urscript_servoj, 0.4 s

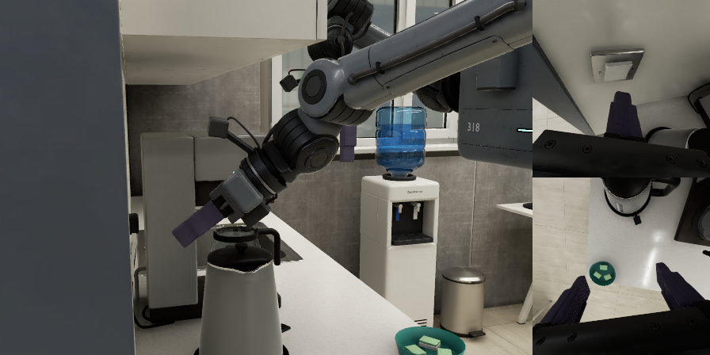R joints 131 38 -108 130 -71 28 -16, 368 -132 392, 4 8 -100, 33 -94 -6, 94. L joints 106 32 -118 100 -31 -27 -50, 665 83 314, 74 -27 -62, -34 -94 0, 0. Torso joints 599. Camera 731 755 491, -26 -95 -15, -97 26 -1
servoj([2.2871, 0.6564, -1.8815, 2.2610, -1.2355, 0.4803, -0.2873]) # right
rq_move(0) # right
servoj([1.8453, 0.5602, -2.0577, 1.7511, -0.5419, -0.4792, -0.8646]) # left
rq_move(255) # left
set_torso([0.599])

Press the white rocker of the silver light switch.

servoj([1.7858, 0.4763, -2.0544, 1.5777, -0.4938, -0.4191, -0.9156]) # left
rq_move(252) # left
